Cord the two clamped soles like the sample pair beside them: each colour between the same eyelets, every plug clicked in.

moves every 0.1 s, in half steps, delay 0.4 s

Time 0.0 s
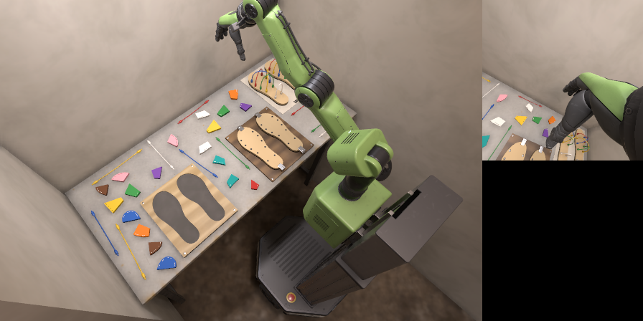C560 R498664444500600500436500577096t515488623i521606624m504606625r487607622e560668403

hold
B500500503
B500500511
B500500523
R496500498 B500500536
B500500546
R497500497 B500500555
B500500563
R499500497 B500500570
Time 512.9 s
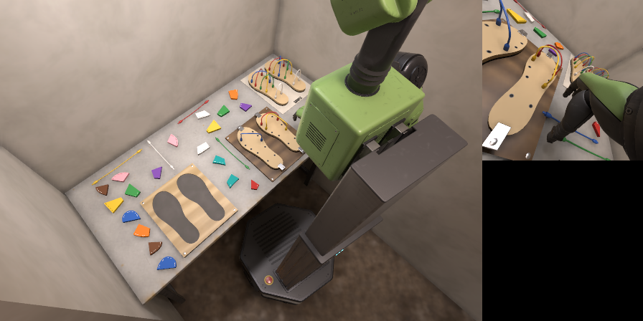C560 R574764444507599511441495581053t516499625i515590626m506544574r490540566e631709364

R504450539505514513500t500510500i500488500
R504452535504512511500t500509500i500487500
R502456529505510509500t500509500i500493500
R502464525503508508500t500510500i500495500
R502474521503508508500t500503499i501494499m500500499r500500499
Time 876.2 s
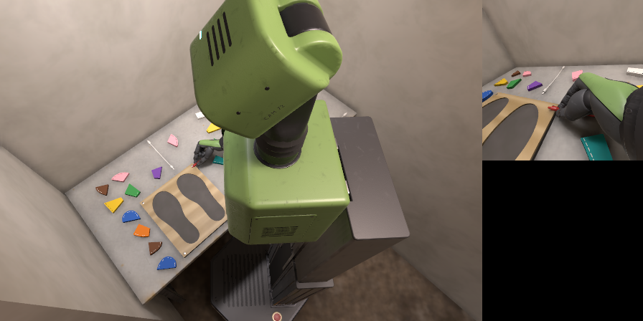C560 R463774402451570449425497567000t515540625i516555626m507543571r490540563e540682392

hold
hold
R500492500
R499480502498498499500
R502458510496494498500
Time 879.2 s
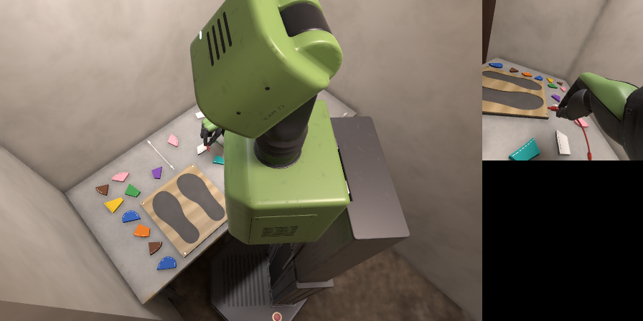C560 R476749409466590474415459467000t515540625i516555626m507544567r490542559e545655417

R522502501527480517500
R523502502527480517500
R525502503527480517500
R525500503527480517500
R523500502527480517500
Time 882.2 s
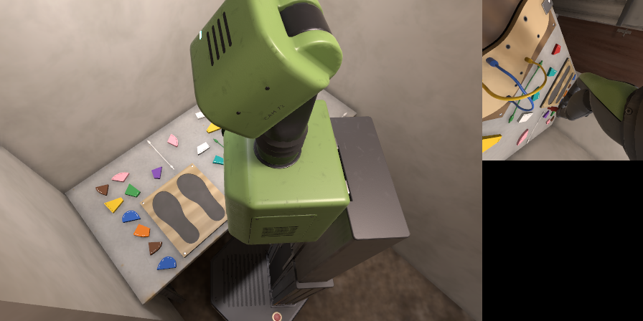C560 R507745415409541511501528404000t515540625i516555626m507544567r490542559e559647412

hold
hold
hold
hold
hold
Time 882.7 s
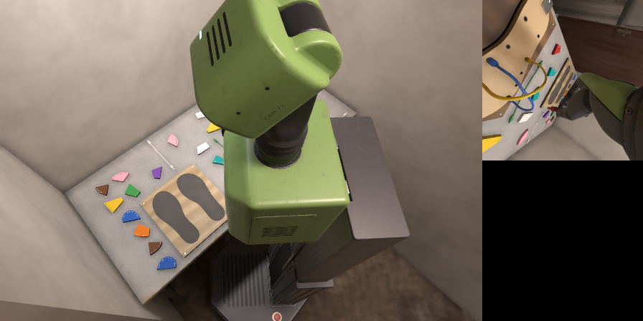C560 R507745415409541511501528404000t515540625i516555626m507544567r490542559e559647412

hold
hold
hold
hold
hold
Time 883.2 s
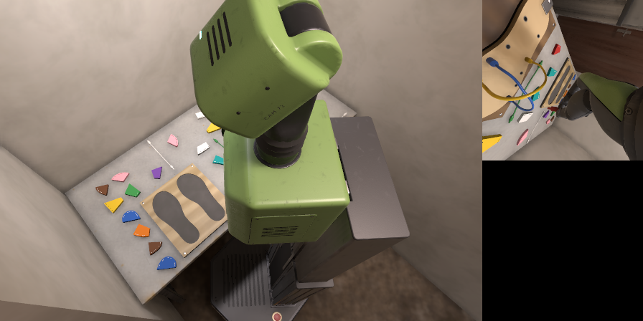C560 R507745415409541511501528404000t515540625i516555626m507544567r490542559e559647412

hold
hold
hold
hold
hold
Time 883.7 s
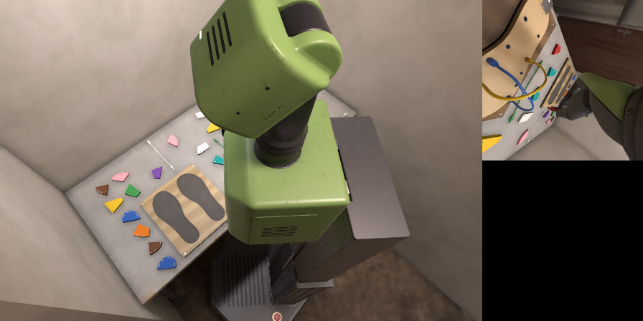C560 R507745415409541511501528404000t515540625i516555626m507544567r490542559e559647412

R494502495
R485504489501502498500
R470508479
R454512470502506496500
R436514457501508494500
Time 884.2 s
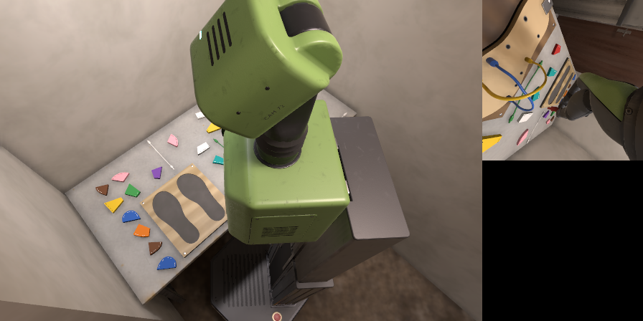C560 R507745415409541511501528404000t515540625i516555626m507544567r490542559e559647412

R421510448501510494500
R415504441501512494500t500508498m500500501
R416496439501512494500t501509497i502492497
R418488440501514494500t501510497i502490497m500500499
R417482442501516494500t501511496r500500499
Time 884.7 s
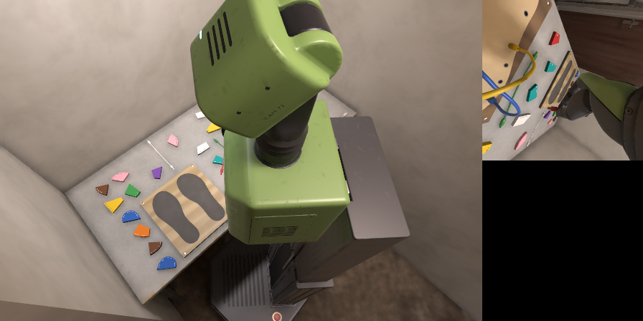C560 R493748406412544517496529404000t515540625i516555626m507544567r490542559e558649412

R420476445500518496500t500508498i501492498
R425470448500520496500t500507498i501493498
R431468455500522496500t500509497m500500501
R437468460500524496500t500508497r500500501
R442470464500526496500
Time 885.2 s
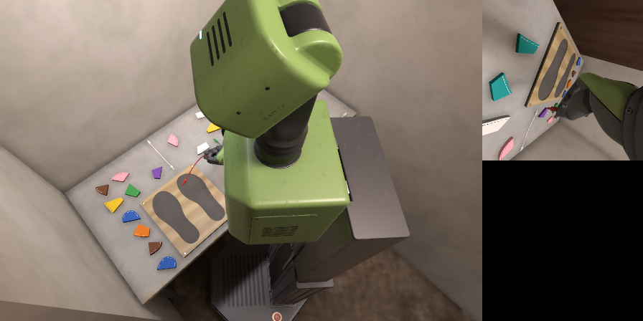C560 R471745391417548529484530406000t515540625i517555626m507544566r490542559e557655409

R446472469499528493500
R456478475499524493500
R469486481498520495500m500500501
R481494489500514496500
R488496492499508497500
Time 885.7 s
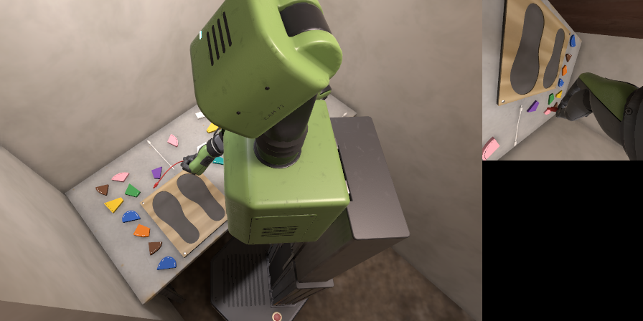C560 R454737381429552547465531412000t515539625i517555626m507544567r490542559e556667399

hold
Rr500499501
R500500500500500500500
hold
hold
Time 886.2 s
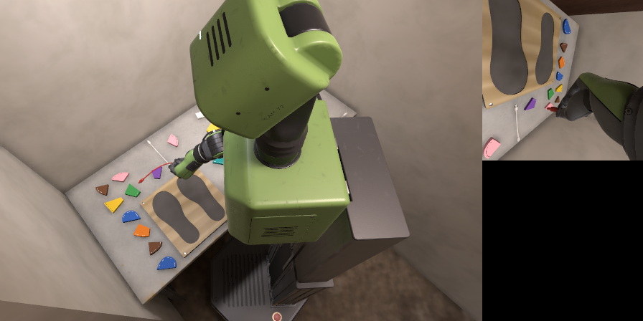C560 R449735378436555554456532416000t515539625i517554626m507544568r490542559e555674392

B500500499
B500500494
B500500483
B500500470
R502500501 B500500458
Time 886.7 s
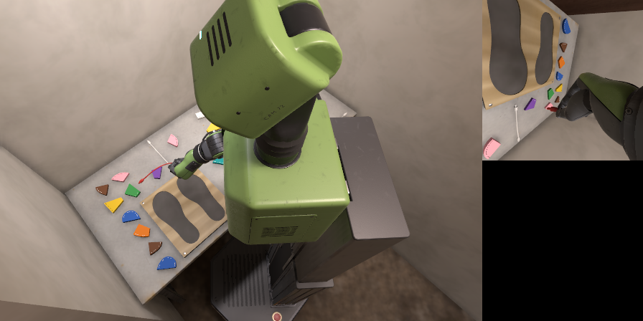C560 R449735378436555554456532416000t515539625i517554626m507544568r490541560e555674392

B500500448
B500500440
B500500432
B500500427
B500500423
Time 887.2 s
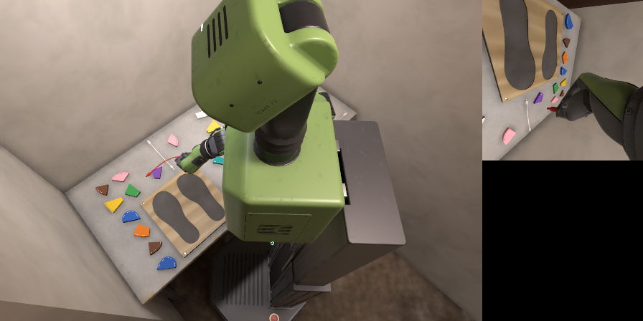C560 R458735388443555561446532422000t515539625i517554626m507544568r490541560e564674389

B500500421
R500500500 B500500421
B500500423
B500500428
B500500435
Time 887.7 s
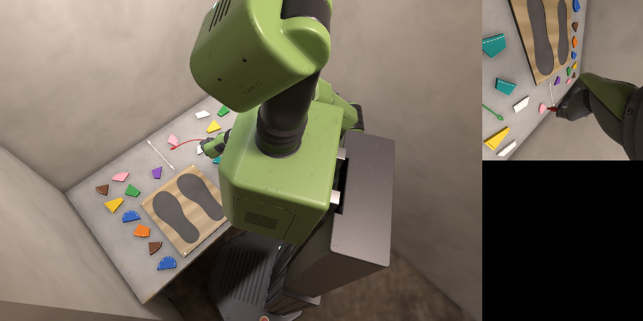C560 R482735404462555574427532439000t515539625i517554626m507544568r490541560e585674377

B500500442
B500500451
B500500462
R498500499 B500500474
B500500486
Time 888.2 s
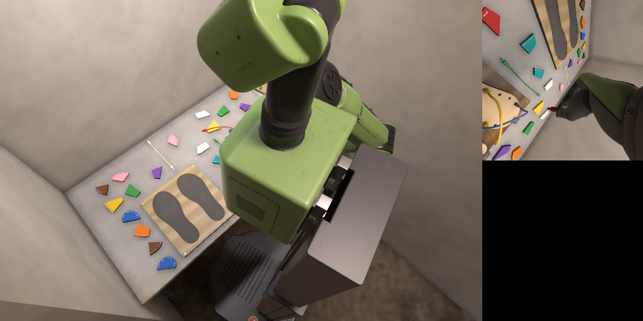C560 R509735414482555582414532460000t515539625i517554626m507544568r490541560e601674361

hold
hold
hold
B500500500
hold
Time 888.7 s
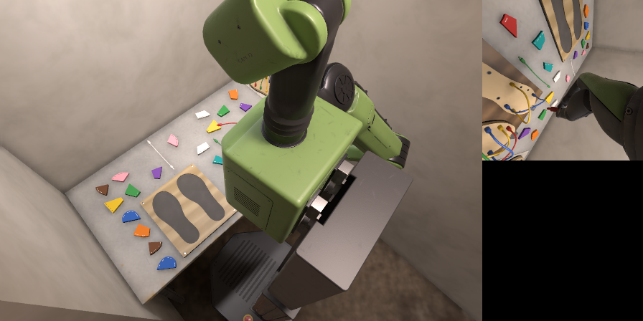C560 R518735415489555583411532468000t515539625i517554626m507544568r490541560e605674354

hold
R496504500499502502500
R488512501498506504500
R476524500497510507500
R466530497495514511500
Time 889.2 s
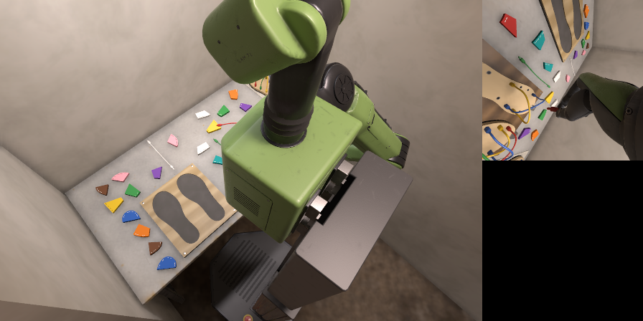C560 R518735415489555583411532468000t515539625i517554626m507544568r490541560e605674354

R461532499495514511500
R461528499493514510500
R470518499494510508500
R483510499496506505500
R494504499
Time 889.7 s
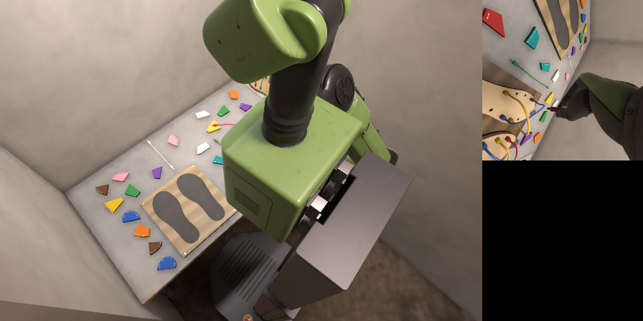C560 R511741415493557582406524475000t515539625i517554626m507544568r490541560e595683347

hold
hold
hold
hold
hold
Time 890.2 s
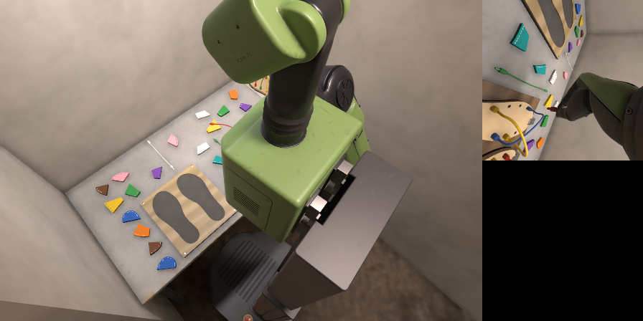C560 R506744415495559581404520480000t515539625i517554626m507544568r490541560e589686344

R497510503501500507500
R496522505501502516500
R499530506502502523500
R501534507504502530500
R505534504503502532500
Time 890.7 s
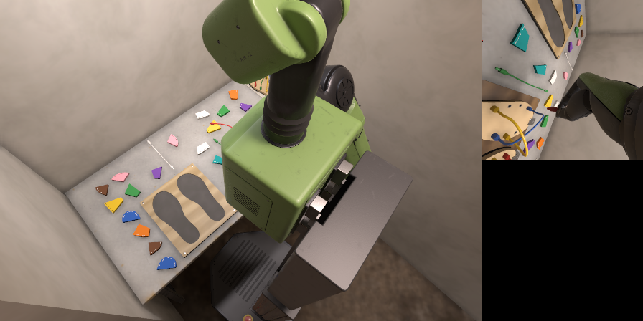C560 R506745415494559581404518480000t515539625i517554626m507544568r490541560e589686344

R509534500503502532500
R514536498502502529500
R518538499502502525500
R521536507t501510497i501492497
R521530516t500509498i500493498m500500499r500501499
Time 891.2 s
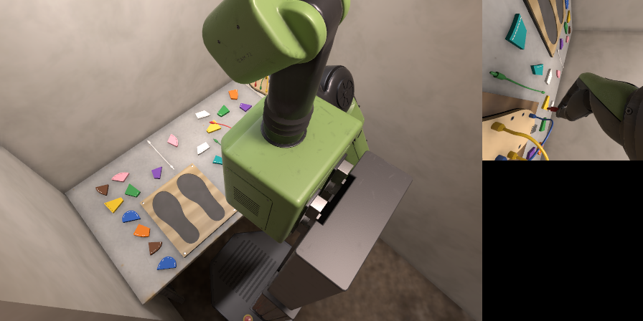C560 R507753417481553583402493482000t515539625i517554626m507544568r490541560e587687345

R518520517500500500500
R512510512i501493498
R506504507m500500501
R503502503r500499501
hold
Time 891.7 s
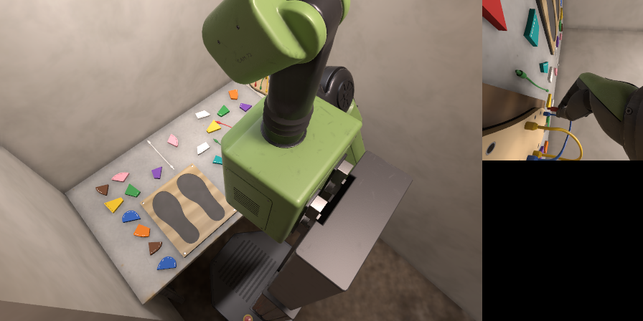C560 R512762419476550583403482483000t515540626i516555626m507544567r490542560e585689348

R500500500
hold
hold
hold
hold
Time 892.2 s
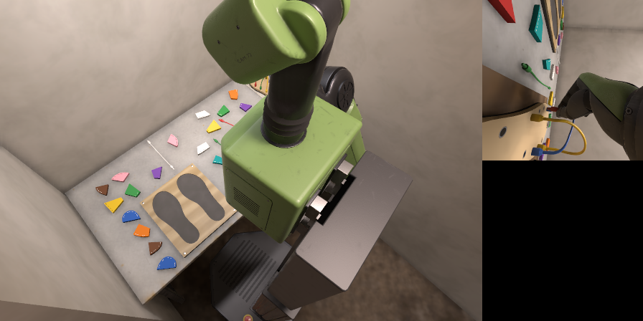C560 R513762420476550583403482483000t515540626i516555626m507544568r490541560e585689350

hold
hold
hold
hold
hold
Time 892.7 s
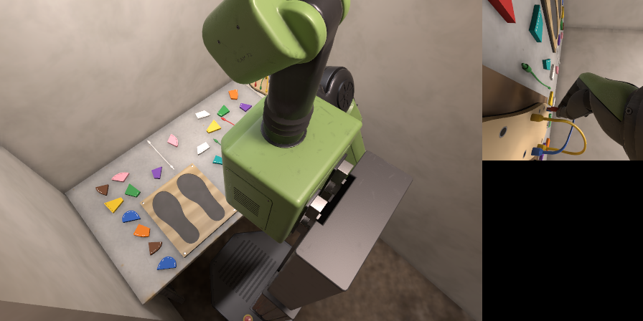C560 R513762420476550583403482483000t515540626i516555626m507544568r490541560e585689350

hold
hold
hold
R498506499501500498500
R498512499502500496500
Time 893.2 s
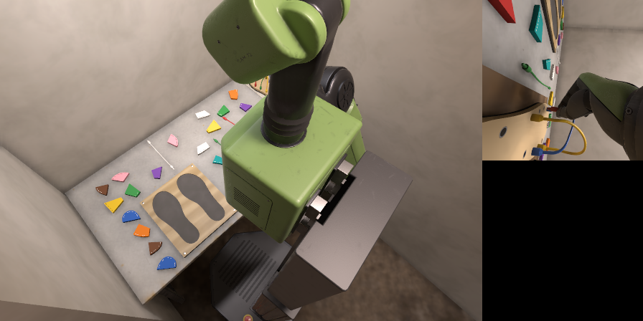C560 R513762420476550583403482483000t515540626i516555626m507544568r490541560e585689350

R498510499
R500508500
R500506500500500500500
R500504500
hold
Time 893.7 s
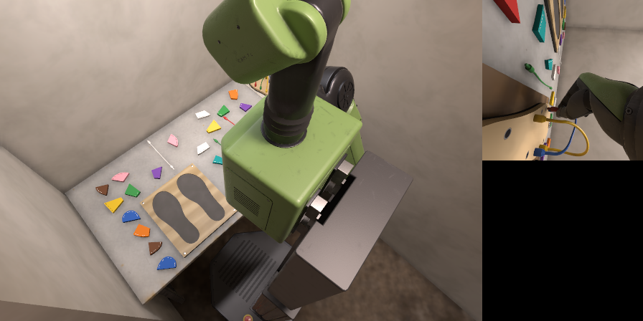C560 R512764420477550584403484483000t515540626i516555626m507544568r490541560e584690349

Rt501509497i501492497
Rt501510497i501491497m500500499r500501499
Rt501511497i502490497m500500498
Rt501508498i501492498
Rm499500500
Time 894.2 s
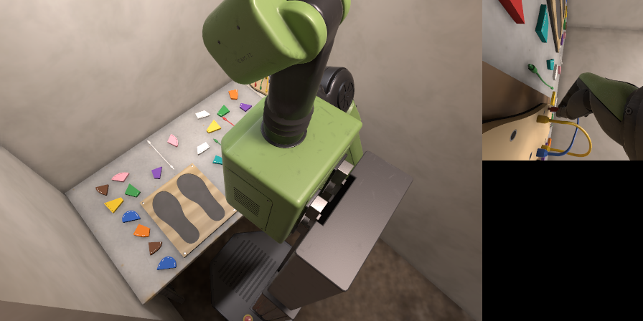C560 R512765420478550584403484483000t515540625i516555626m507544568r490541560e583690349

Rt501510497i501490497
Rt501509497i502491497
Rt501510497
Rt501511497i502490497m501500499r500500499
Rt501512496i502489496
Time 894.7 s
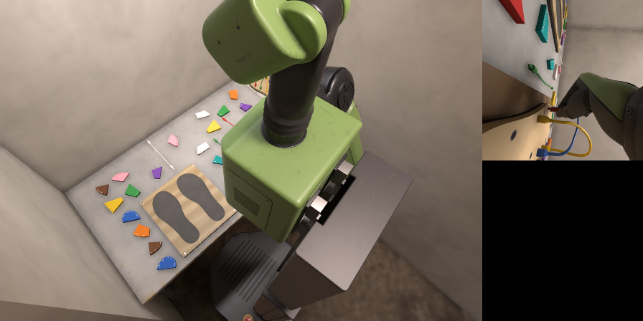C560 R512765420478550584403484483000t515540626i516555627m506544567r490542559e583690349

Rt501513496i502487496m501500498r500501498
Rm500501498r500501498
Rt501514495i502486495m500501498
Rm500501498r500500498
Rt501513496i501488496r500500499
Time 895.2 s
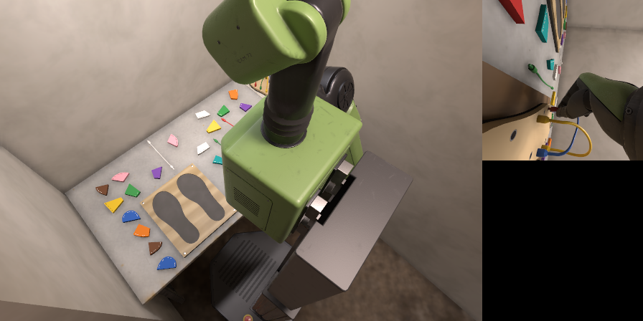C560 R512765420478550584403484483000t515541625i517555627m507544566r490542558e583690349

R499500502490504498500t501511497i501489497
R498498504478510496500m500499502r500499502
R496496505469514495500
R497496503468516494500
R498498504467518496500m500500501r500500501
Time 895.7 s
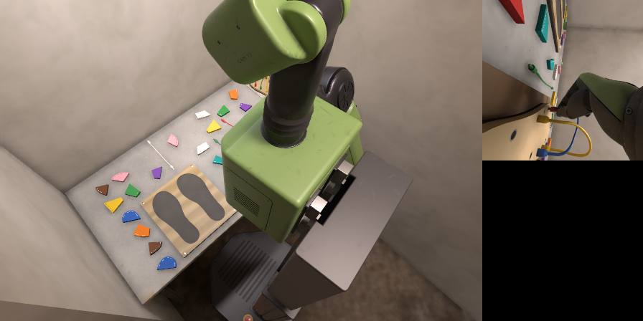C560 R512765420479552583402484485000t514541625i516555626m507545563r490543556e583690349

R498498504469520496500m500500501r500500501
R498498504468522498500
R498498504470524499500
R498498504471526500500m500500501
R498498504472526503500
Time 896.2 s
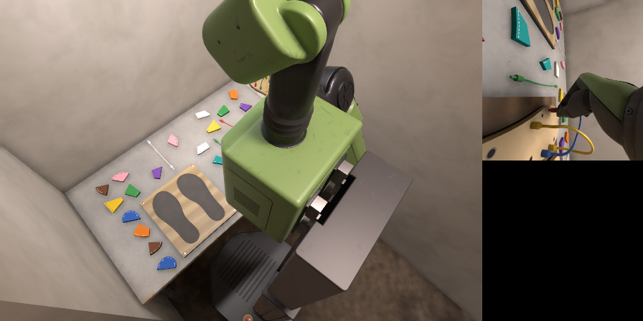C560 R512764420492574567401487504000t514541626i517554626m507544566r490542558e586689351

R498500504474528503500
R498500504476528504500
R499500502475528506500
R499500502477530507500
R500500504477530507500
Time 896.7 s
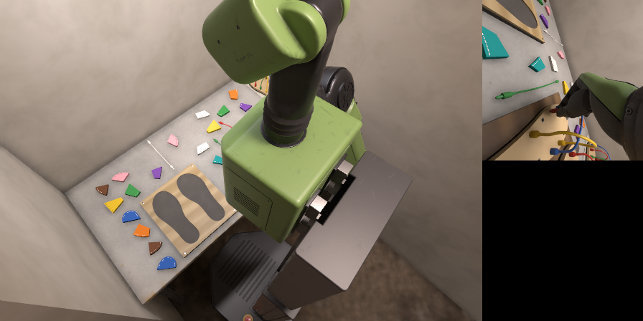C560 R512764421504589546405490529000t514541626i517554626m507544567r490542559e585689354

R500500504479530508500
R500500504480530510500
R501502503482530511500
R500502500485522509500
R501506498492512503500
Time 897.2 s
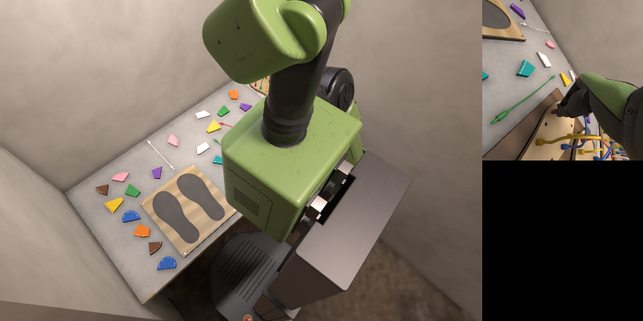C560 R512764421508597524417493556000t514541626i517553626m507544567r490542559e583690357

hold
R501506498500500500500
hold
hold
hold
